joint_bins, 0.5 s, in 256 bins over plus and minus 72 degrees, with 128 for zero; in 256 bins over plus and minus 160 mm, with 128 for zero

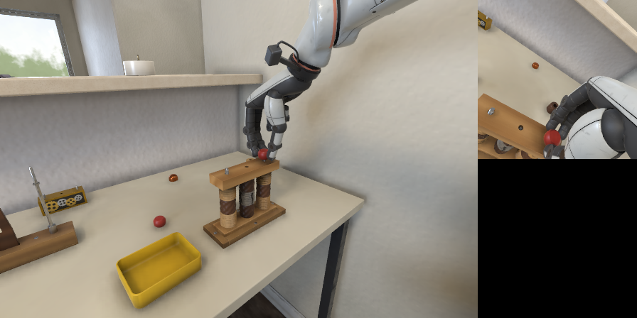R joints 18 -13 115 -3 49 -30, 546 -110 182, 0 -1 -100, 99 -11 0, 18, tips 20 46 177, 34 88 178, 8 84 177, -14 61 79, -31 59 72. Torso joints 347. Base. Camera 186 276 360, 72 -60 -36, -65 -76 -1

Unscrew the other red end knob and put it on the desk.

142 141 115 157 159 39 6 128 128 128 128 128 128 128 128 128 128 128 128 128 128 128 128 128 128 128
